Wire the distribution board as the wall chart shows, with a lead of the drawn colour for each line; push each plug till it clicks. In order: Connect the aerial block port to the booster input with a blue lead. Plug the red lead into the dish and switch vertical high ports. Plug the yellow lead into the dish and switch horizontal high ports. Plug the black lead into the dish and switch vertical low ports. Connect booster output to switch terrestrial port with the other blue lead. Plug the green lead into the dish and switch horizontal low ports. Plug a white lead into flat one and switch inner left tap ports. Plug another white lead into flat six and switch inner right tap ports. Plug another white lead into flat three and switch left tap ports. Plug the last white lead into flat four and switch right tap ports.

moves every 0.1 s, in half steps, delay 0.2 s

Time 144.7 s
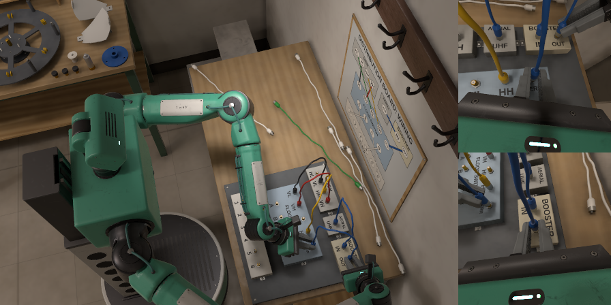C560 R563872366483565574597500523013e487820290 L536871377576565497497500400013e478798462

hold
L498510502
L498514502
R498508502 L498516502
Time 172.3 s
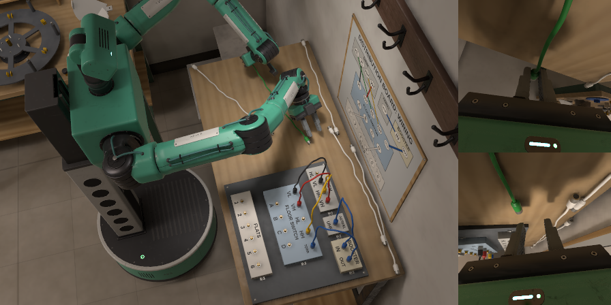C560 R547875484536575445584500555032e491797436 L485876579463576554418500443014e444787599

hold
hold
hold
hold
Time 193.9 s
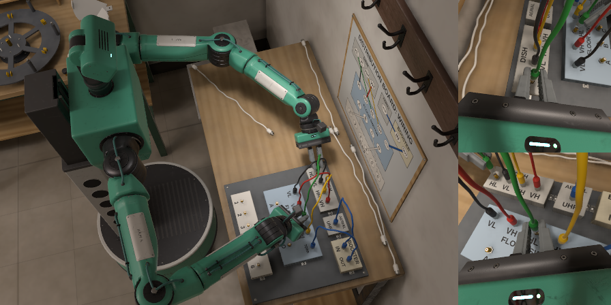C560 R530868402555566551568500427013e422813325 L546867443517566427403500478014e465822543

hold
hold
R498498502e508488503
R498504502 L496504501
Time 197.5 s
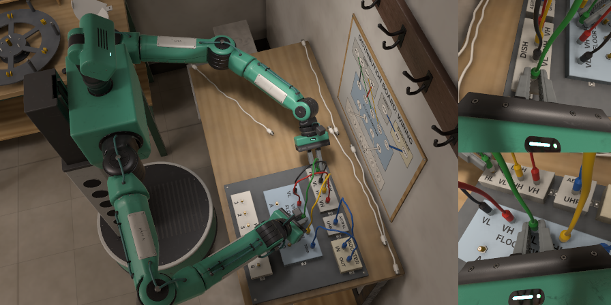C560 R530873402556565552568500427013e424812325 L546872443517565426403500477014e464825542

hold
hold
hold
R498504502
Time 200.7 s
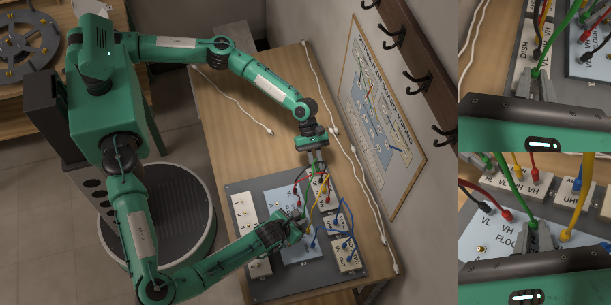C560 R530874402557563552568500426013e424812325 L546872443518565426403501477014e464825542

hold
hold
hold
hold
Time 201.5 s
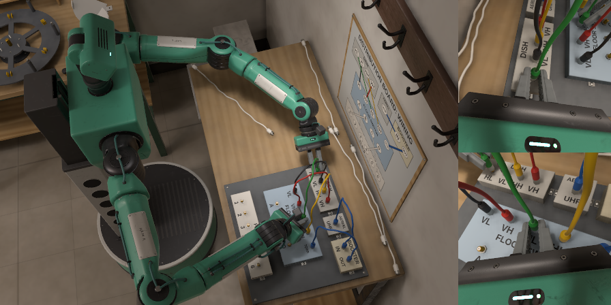C560 R530874402555565551568500427013e424812325 L546872443517565426403500477014e464825543

R498522502
R498526502
R498532502
R498536502
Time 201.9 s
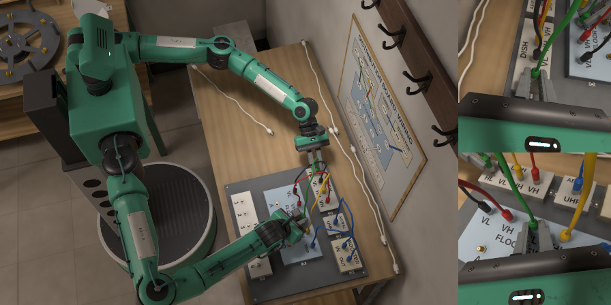C560 R530874402557564552568500427013e424812325 L546872443518565427403501477014e464825542

hold
R496530501
R496512501
R496496501
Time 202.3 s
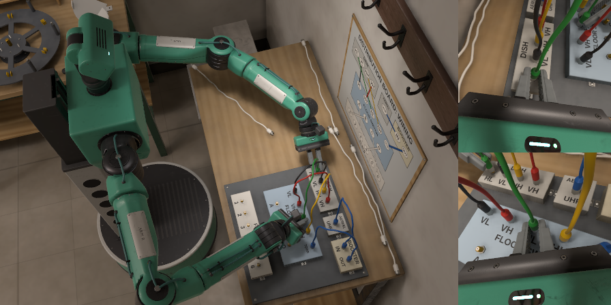C560 R531874402558563552568500426014e424812325 L546872443518565427403501477014e464825542

R498492502
R497492504
hold
hold
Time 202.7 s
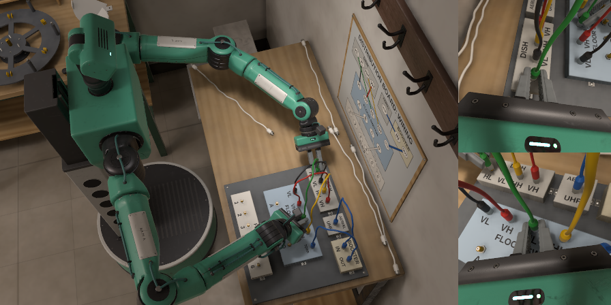C560 R531874402555566551568500427013e424812325 L546872443517565426403500478014e464825543

hold
hold
hold
hold
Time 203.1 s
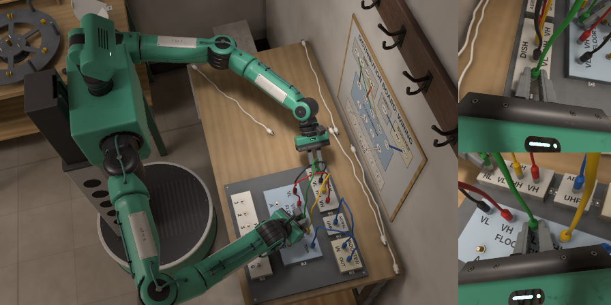C560 R531874402555566551568500427013e424812325 L546872443517566426403500478014e464825543

hold
hold
hold
hold
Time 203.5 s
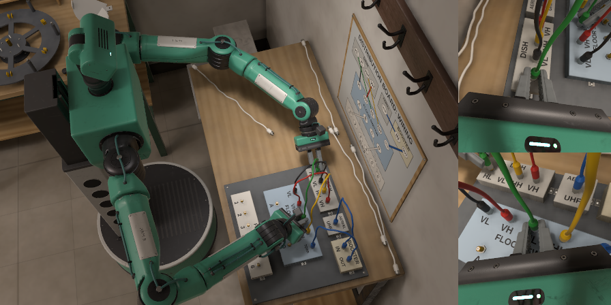C560 R531874402555566551568500427013e424812325 L546872443517566426403500478014e464825543

hold
hold
hold
hold
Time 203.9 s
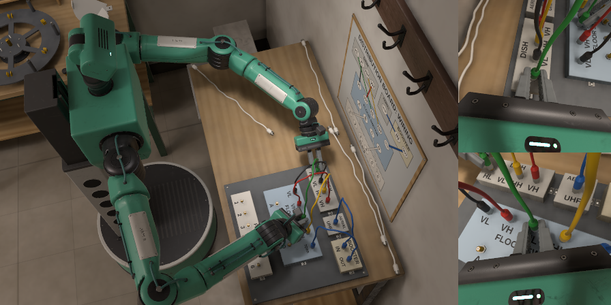C560 R531874402555566551568500427013e424812325 L546872443517566426403500478014e464825543

hold
hold
hold
hold
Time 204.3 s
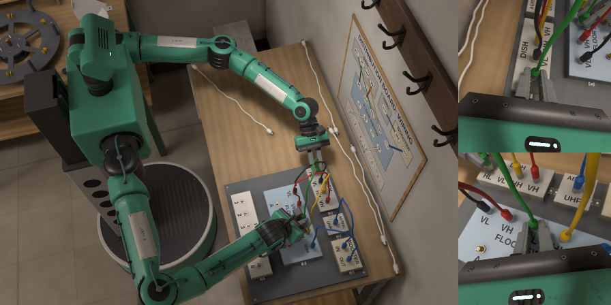C560 R531874402555566551568500427013e424812325 L546872443517566426403500478014e464825543

hold
hold
hold
hold
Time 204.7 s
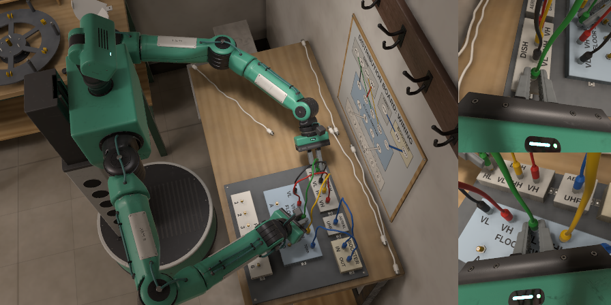C560 R531874402555566551568500427013e424812325 L546872443517566426403500478014e464825543

hold
hold
hold
hold
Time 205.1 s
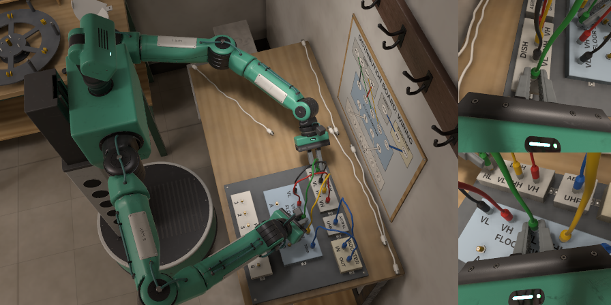C560 R531874402555566551568500427013e424812325 L546872443517566426403500478014e464825543

hold
hold
hold
hold
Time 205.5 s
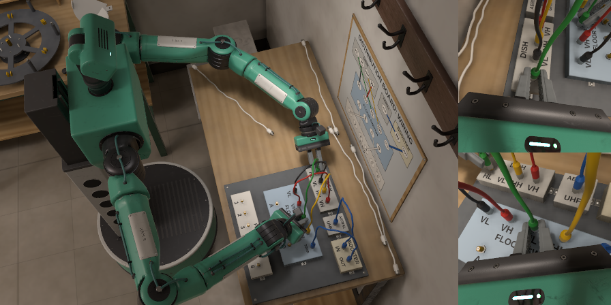C560 R531874402555566551568500427013e424812325 L546872443517566426403500478014e464825543

hold
hold
hold
hold
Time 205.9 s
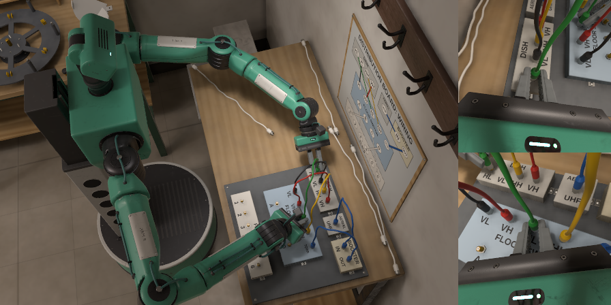C560 R531874402555566551568500427013e424812325 L546872443517566426403500478014e464825543

hold
hold
hold
hold
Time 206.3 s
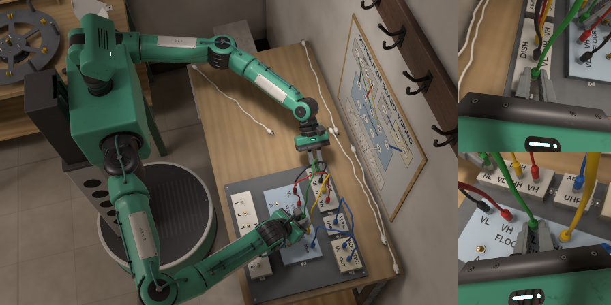C560 R531874402555566551568500427013e424812325 L546872443517566426403500478014e464825543

hold
hold
hold
hold
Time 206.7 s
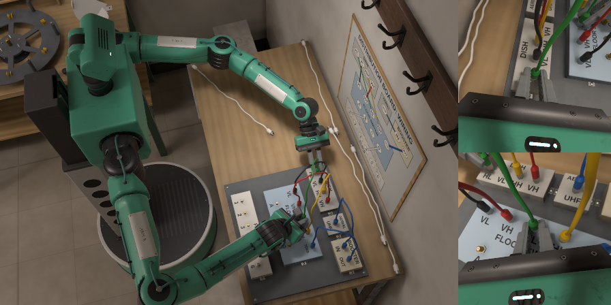C560 R531874402555566551568500427013e424812325 L546872443517566426403500478014e464825543

hold
hold
hold
hold
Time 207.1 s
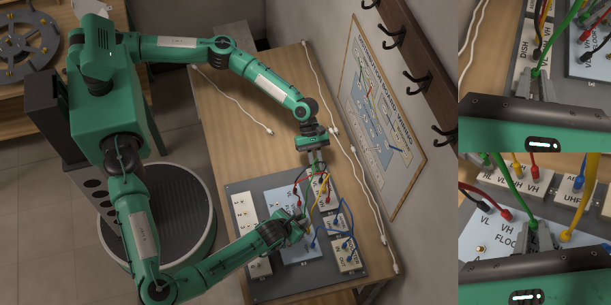C560 R531874402555566551568500427013e424812325 L546872443517566426403500478014e464825543

hold
hold
hold
hold
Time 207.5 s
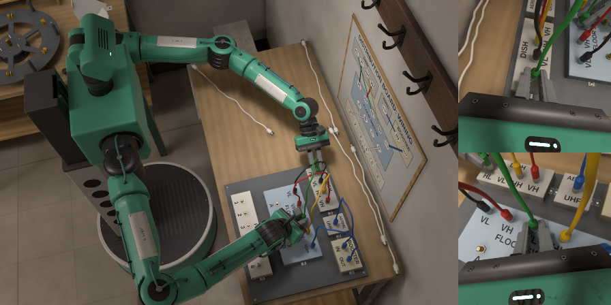C560 R531874402555566551568500427013e424812325 L546872443517566426403500478014e464825543

hold
hold
hold
hold
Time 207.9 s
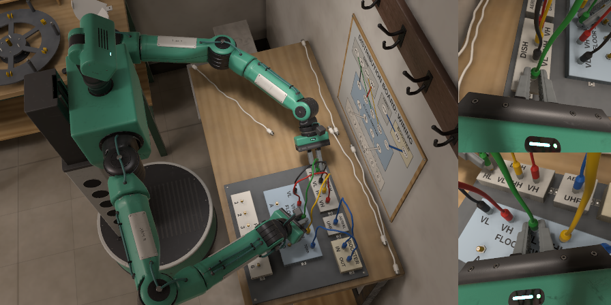C560 R531874402555566551568500427013e424812325 L546872443517566426403500478014e464825543

hold
hold
hold
hold
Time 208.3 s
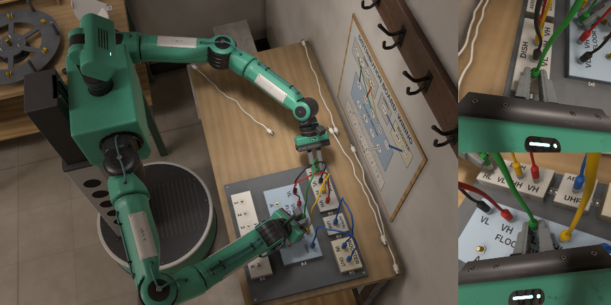C560 R531874402555566551568500427013e424812325 L546872443517566426403500478014e464825543

hold
hold
hold
hold
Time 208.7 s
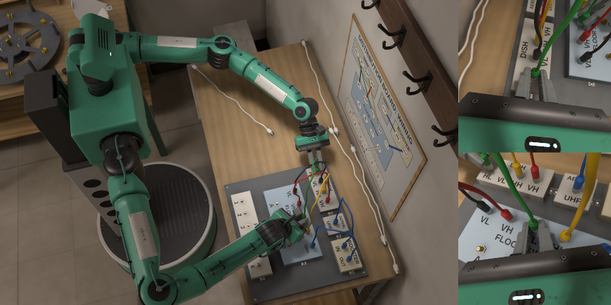C560 R531874402555566551568500427013e424812325 L546872443517566426403500478014e464825543

hold
hold
hold
hold
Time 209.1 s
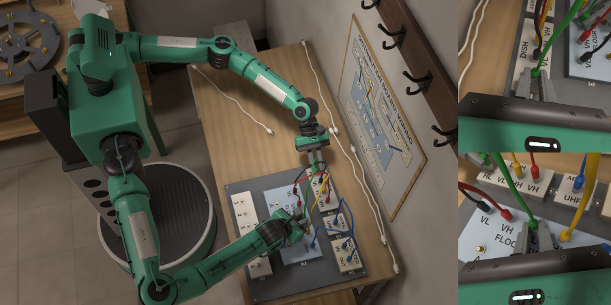C560 R531874402555566551568500427013e424812325 L546872443517566426403500478014e464825543

hold
hold
hold
hold
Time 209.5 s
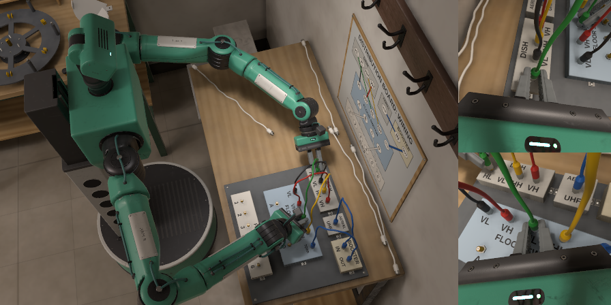C560 R531874402555566551568500427013e424812325 L546872443517566426403500478014e464825543

hold
hold
hold
hold
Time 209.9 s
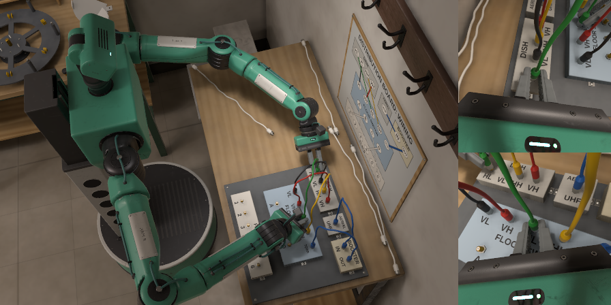C560 R531874402555566551568500427013e424812325 L546872443517566426403500478014e464825543

hold
hold
hold
hold
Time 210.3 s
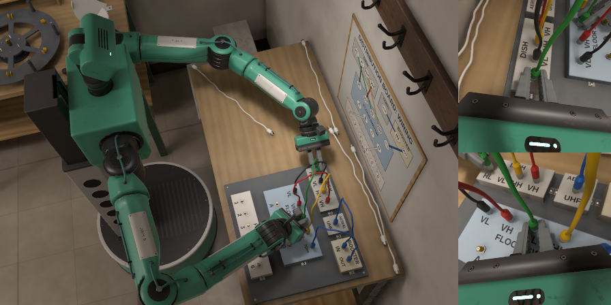C560 R531874402555566551568500427013e424812325 L546872443517566426403500478014e464825543

hold
hold
hold
hold
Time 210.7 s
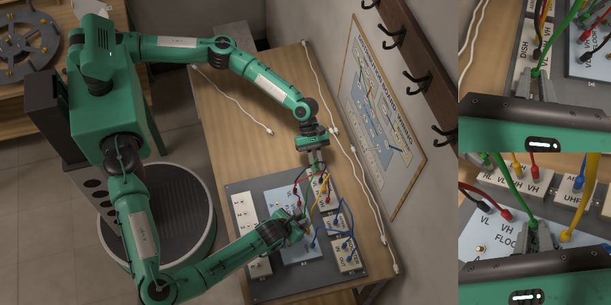C560 R531874402555566551568500427013e424812325 L546872443517566426403500478014e464825543

hold
hold
hold
hold
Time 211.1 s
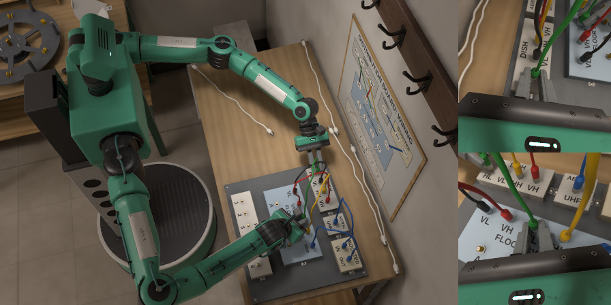C560 R531874402555566551568500427013e424812325 L546872443517566426403500478014e464825543

hold
hold
hold
hold
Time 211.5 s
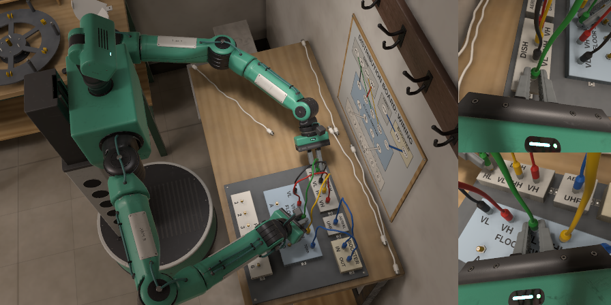C560 R531874402555566551568500427013e424812325 L546872443517566426403500478014e464825543

hold
hold
hold
L496504501
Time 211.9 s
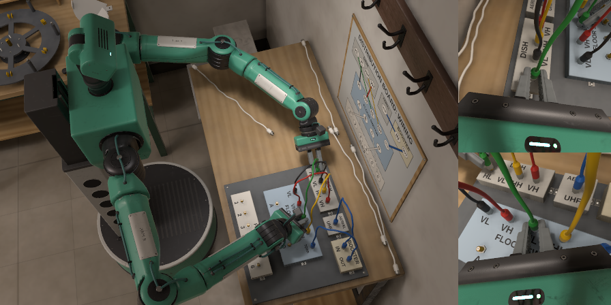C560 R531874402555566551568500427013e424812325 L546872443517566426403500478014e464825543

L496510501
L496516501
L498520502
L498526502
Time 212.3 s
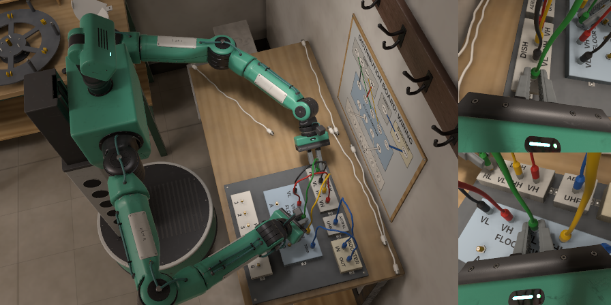C560 R531874402555566551568500427013e425812325 L546872443517565426403500477014e464826543

L496528501
L496524501
L496518501
L496508501
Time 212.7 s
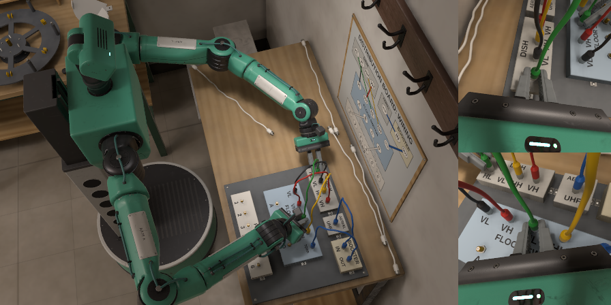C560 R531874402555566551568500427013e425812325 L546873443517564425403500478014e464827543

L496498501e502488488
L496496501
hold
hold
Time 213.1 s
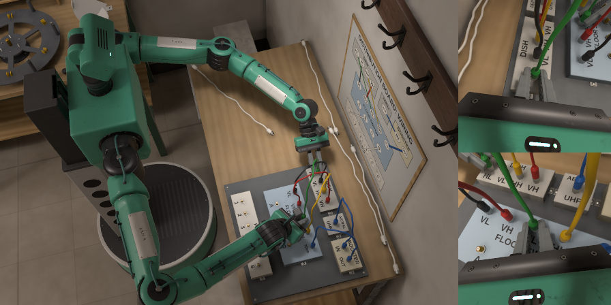C560 R531874402555566551568500427013e424812325 L546873443517565426403500477014e464826543

hold
hold
hold
L496494501
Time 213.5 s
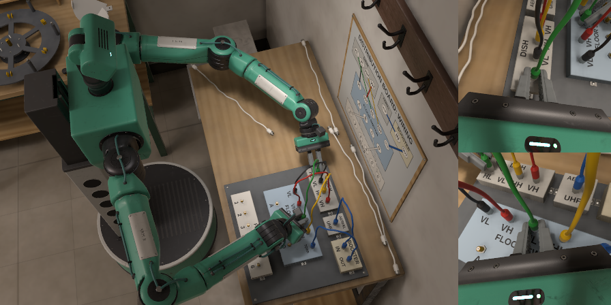C560 R531874402555566551568500427013e424812325 L546873443517566426403500478014e464825542

hold
hold
hold
hold
